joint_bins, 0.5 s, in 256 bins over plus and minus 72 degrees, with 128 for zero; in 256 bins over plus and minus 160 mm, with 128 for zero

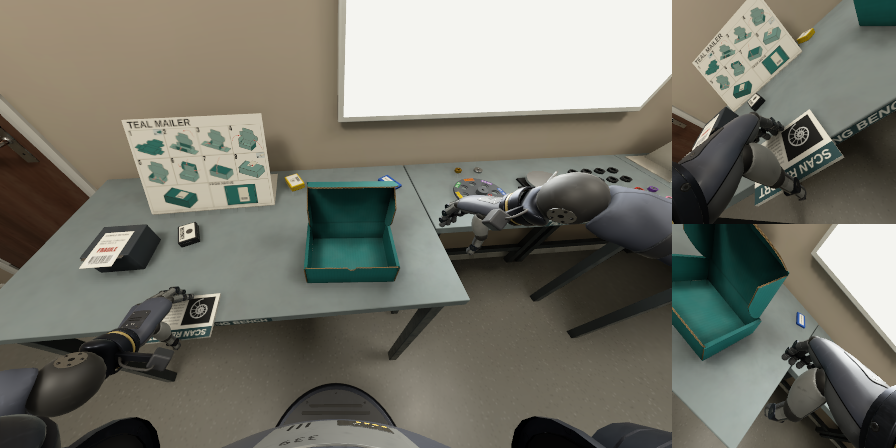R joints 103 81 -105 128 71 -55 33, 462 -286 1003, 0 0 -100, 94 35 0, 73, tips 15 3 124, 21 91 125, 4 91 125, -12 91 122, -28 92 108. L joints 47 104 -103 143 -20 -44 106, 316 366 864, 19 2 -98, -98 -9 -19, 94, tips 15 5 125, 21 -103 125, 4 -104 126, -12 -102 121, -28 -99 105. Torso joints 701. Base. Head 0 48. Camera 129 0 1411, 67 0 -74, 0 -100 0

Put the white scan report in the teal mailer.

128 128 128 128 128 128 128 195 128 128 128 128 128 128 128 128 128 128 128 128 128 128 128 127 127 117 128 104 121 142 209 128 121 128 128 135 128 128 132 127 128 136 128 129 134 131 128 128 128 128 128 128
